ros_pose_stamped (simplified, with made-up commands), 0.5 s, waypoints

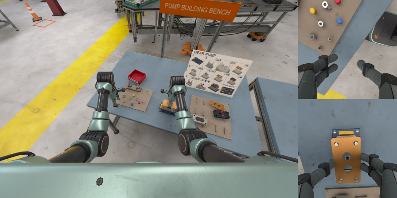R 548 -156 81, 1 0 -100, 95 -31 1, 49, tips 0 -33 145, 12 32 146, -12 32 146. L 535 225 121, 0 1 -100, -98 -19 0, 40, tips 0 29 146, 12 -28 147, -12 -28 147. Base. Head 0 56. Camera 126 0 777, 55 0 -83, 0 -100 0
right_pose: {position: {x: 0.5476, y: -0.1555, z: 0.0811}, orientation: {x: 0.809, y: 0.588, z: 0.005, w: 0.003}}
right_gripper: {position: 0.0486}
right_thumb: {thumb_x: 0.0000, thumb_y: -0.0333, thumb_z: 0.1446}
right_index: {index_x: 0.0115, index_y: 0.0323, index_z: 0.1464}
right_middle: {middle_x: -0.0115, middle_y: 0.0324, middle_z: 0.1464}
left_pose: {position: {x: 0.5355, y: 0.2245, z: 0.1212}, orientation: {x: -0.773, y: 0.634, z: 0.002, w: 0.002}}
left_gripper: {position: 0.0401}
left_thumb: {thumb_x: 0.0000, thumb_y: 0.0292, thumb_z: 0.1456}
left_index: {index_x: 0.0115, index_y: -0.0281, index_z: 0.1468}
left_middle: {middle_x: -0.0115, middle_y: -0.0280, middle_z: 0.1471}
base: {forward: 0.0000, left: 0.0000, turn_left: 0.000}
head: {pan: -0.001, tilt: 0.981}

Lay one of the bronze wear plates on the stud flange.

right_pose: {position: {x: 0.5478, y: -0.1560, z: 0.0744}, orientation: {x: 0.809, y: 0.587, z: 0.005, w: 0.003}}
right_gripper: {position: 0.0341}
right_thumb: {thumb_x: 0.0000, thumb_y: 0.0002, thumb_z: 0.1329}
right_index: {index_x: 0.0115, index_y: 0.0053, index_z: 0.1384}
right_middle: {middle_x: -0.0115, middle_y: 0.0054, middle_z: 0.1385}
left_pose: {position: {x: 0.5353, y: 0.2245, z: 0.1214}, orientation: {x: -0.773, y: 0.634, z: 0.002, w: 0.002}}
left_gripper: {position: 0.0400}
left_thumb: {thumb_x: 0.0000, thumb_y: 0.0293, thumb_z: 0.1456}
left_index: {index_x: 0.0115, index_y: -0.0282, index_z: 0.1467}
left_middle: {middle_x: -0.0115, middle_y: -0.0281, middle_z: 0.1471}
head: {pan: 0.002, tilt: 0.981}
